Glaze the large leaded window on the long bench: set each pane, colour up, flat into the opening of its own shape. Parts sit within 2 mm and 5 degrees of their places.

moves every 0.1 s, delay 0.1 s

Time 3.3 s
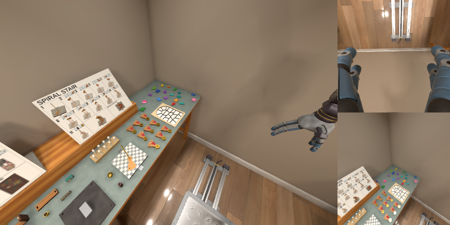C546 R650618322500600500416500554126t518426647i518574647m482574647r482426647e601493271 E533547

hold
B502500503
B507500511
B515500522
B523500533
B530499543
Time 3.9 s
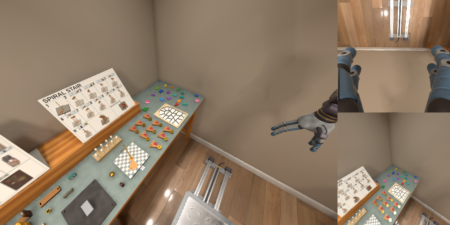C546 R650618322500600500416500554126t518426647i518574647m482574647r482426647e601493269 E533547

B536497553
B542496561
B546494568
B550490573
B552487577
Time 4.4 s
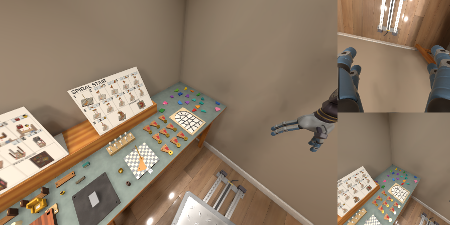C546 R650618322500600500416500554126t518426647i518574647m482574647r482426647e601493268 E533547

B553485580
B552481581
B550478580
B547476578
B542475575
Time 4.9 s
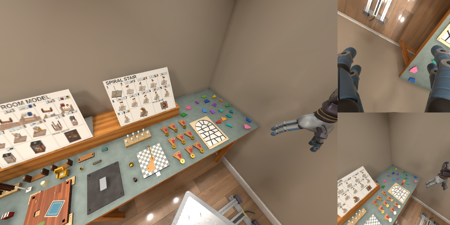C546 R650618322501600500416501554126t518426647i518574647m482574647r482426647e601493268 E533547

B537475569
B531477562
B526479555
B520482546
B515485536
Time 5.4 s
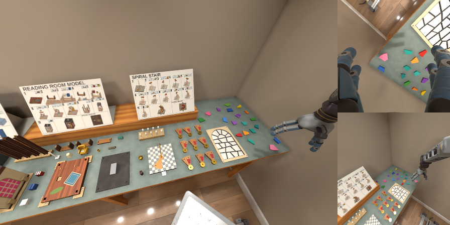C546 R650618322501600500416501554126t518426647i518574647m482574647r482426647e601493270 E533547

B510489525
B506494514
hold
hold
hold
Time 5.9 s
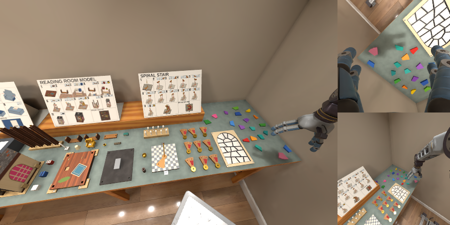C546 R650618322500600500416500554126t518426647i518574647m482574647r482426647e601493271 E533547

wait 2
E499500
E484499
E456497
E421495
E391494
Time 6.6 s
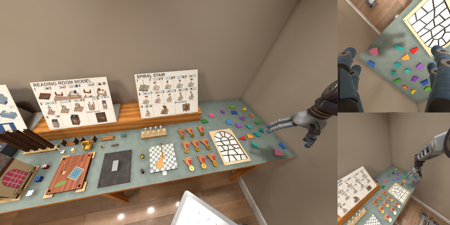C546 R645618330500600500413500549126t518426647i518574647m482574647r482426647e598493277 E530546

E375493
E377493
E396494
E430496
hold
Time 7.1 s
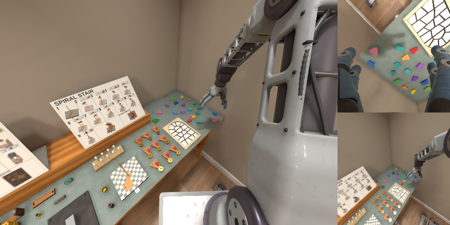C544 R565618393500600500400500492126t518426647i518574647m482574647r482426647e556493323 E495544

hold
hold
hold
hold
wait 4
R500499499e500500499
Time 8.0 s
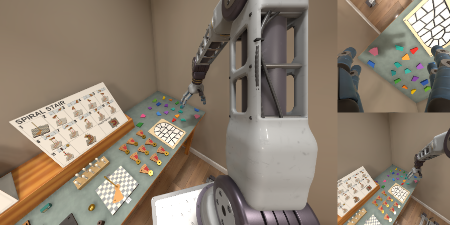C543 R544619400500600500402500479126t518426647i518574647m482574647r482426647e544493329 E488544

Re499501498
Re499502498
Re499503498
Re499503497
Re499504497
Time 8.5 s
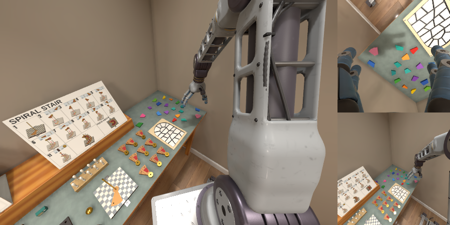C543 R544613396500600501402500479126t518426647i518574647m482574647r482426647e545489324 E488544

Re499505496
Re499506495
Re499508494
Re499508493
R500499500e499509493
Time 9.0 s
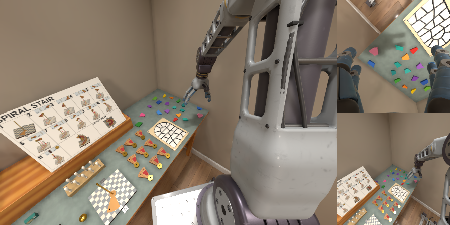C543 R546604389500600501402500479126t518426647i518574647m482574647r482426647e545482315 E488544

Re499510493
R500500501e498511493
Re498512493
Re498512492
Re498513492
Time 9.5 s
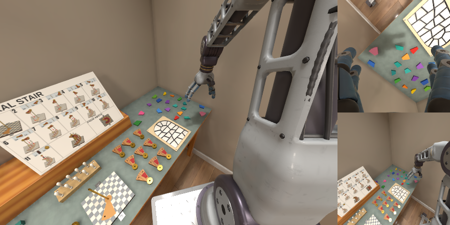C543 R547592382500600501402500479126t518426647i518574647m482574647r482426647e546477303 E488544

Re498514492
Re498515492
R500500500e498515492
Re499515492
Re499516493
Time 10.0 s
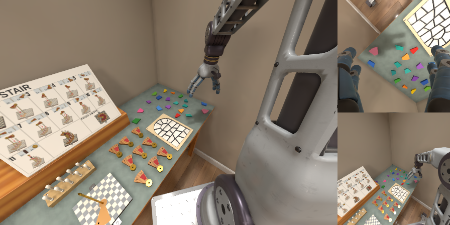C543 R548581378500600500402500479126t518426647i518574647m482574647r482426647e546473295 E488544

Re499516493
Re499515494
R500500500e499513495
R500501501e499511497
Re499509498
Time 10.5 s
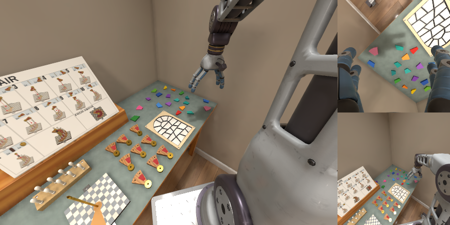C543 R549571374500600500402500479126t518426647i518574647m482574647r482426647e546471287 E488544

hold
R500501500e500505499
hold
hold
hold
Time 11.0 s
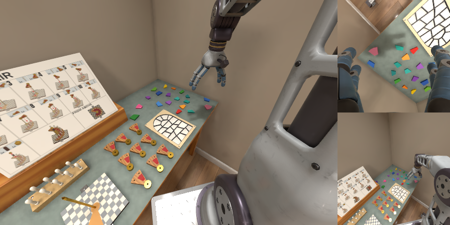C543 R549568374500600500402500479126t518426647i518574647m482574647r482426647e546471286 E488544

hold
hold
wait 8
R491498494499495500500t500502500i500498500m500498500r500502500
R481496487497489499500t500505500i500495500m500495500r500505500
R470498480496482499500t500509500i500492500m500492500r500508500
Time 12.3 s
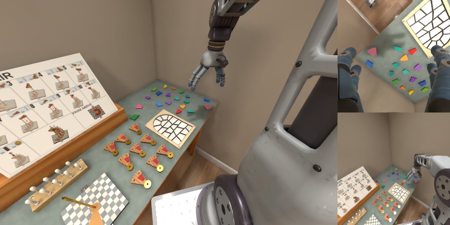C543 R547568372501600499403500474126t518427647i518572647m482572647r482427647e546471285 E488544

R462502476495478498500t500510500i500490500m500490500r500510500
R458504473495476498500t500510500i500489500m500489500r500511500
R457506472494475497500t500507500i500489500m500489500r500511500
R457508471494475497500t500506500i500491500m500491500r500509500
R459510473495477497500t500505500i500496500m500496500r500504500
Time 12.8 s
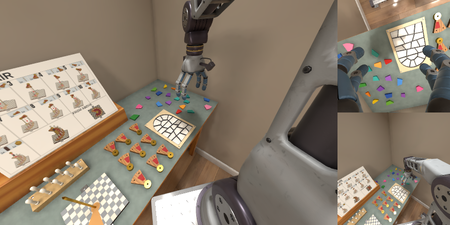C543 R524570357509599491425501434098t518442647i518556647m482556647r482444647e540469279 E488544

R468510478497482498500t500501500
R478510486498487498500t500503501i500488500m500488500r500512500
R489506493t500497500i500500499m500500499r500500499
R496503498499498500500t500501500i500500499m500500499r500500499
Rt500502499r500495500
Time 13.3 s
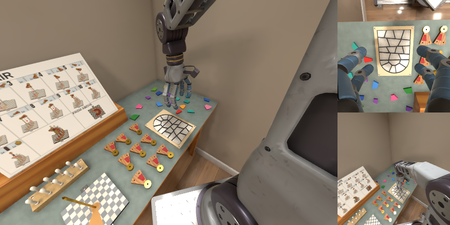C543 R514574350514598490440500420091t518444647i518551647m482551647r482449647e537469279 E488544

Ri500502500m500502500r500498500
hold
hold
R502497512501507501500t500505500i500495500m500495500r500503500
R503497526502516502500t500508500i500492500m500492500r500507500
R504506541503525504500t500511496i500489496m500489496r500510498
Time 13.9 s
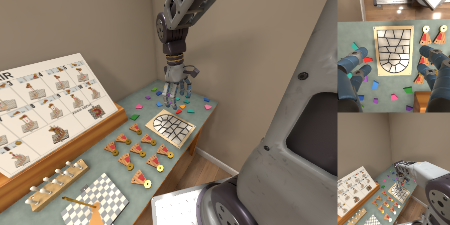C543 R514573353512599490435500424086t518449647i518551646m482551646r482448647e537470282 E488544

R505517550505531504500t500509495i500488492m500488492r500511494
R507525555506534503500t500506495i500494496m500494496r500509493
R507529555507535503500t500505494i500495494m500495494r500505494
R507533554507535502500t500505497i500498500m500498500r500502501
R507534553508535501500t500509498i500487497m500487497r500512500
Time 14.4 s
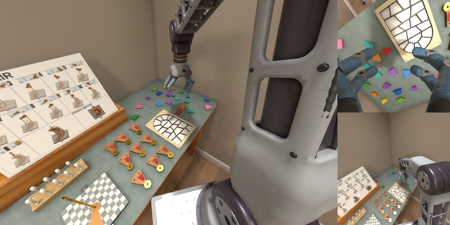C543 R516582377502600494406500467062t518461641i518538640m482538640r482462640e535476300 E488544

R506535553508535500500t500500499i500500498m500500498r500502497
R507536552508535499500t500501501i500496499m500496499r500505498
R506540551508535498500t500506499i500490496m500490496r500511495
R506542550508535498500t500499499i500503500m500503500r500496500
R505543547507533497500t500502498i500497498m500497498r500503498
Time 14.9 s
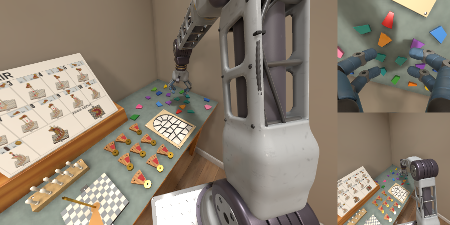C543 R520602406503600506405501530048t518467639i518531638m482531638r482469638e533490323 E488544

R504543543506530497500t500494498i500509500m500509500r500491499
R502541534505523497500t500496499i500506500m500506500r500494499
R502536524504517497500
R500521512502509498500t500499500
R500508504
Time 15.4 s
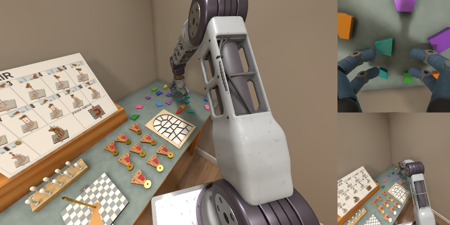C543 R523623426512599511430500571056t518464637i518535637m482535637r482465636e530509342 E488544

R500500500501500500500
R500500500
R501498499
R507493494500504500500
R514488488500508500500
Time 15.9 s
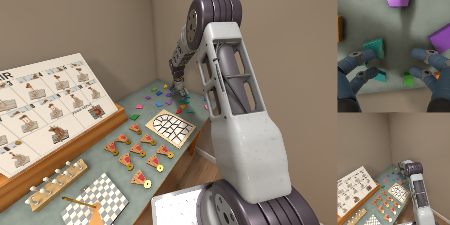C543 R523625427513599512432500573056t518464636i518536637m482536637r482464636e529510343 E488544

R517497486500510500500
R515508487500509500500
R509510492
hold
hold
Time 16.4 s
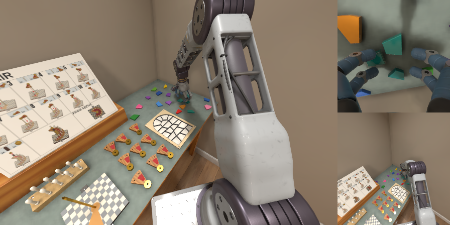C543 R530625421514599510442500582056t518464636i518536637m482536637r482464637e532506340 E488544

R500500500
hold
R501503500
R501506500
R500508500500501500500
R500508500
R500506500
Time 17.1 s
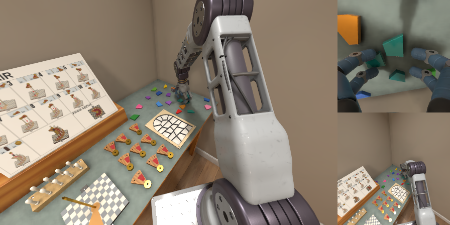C543 R530627421514599510443500582056t518464636i518536637m482536637r482464636e532508341 E488544

R500504500
R499502500r500500502
R499501499r500500503
Rt500499500
R500502500
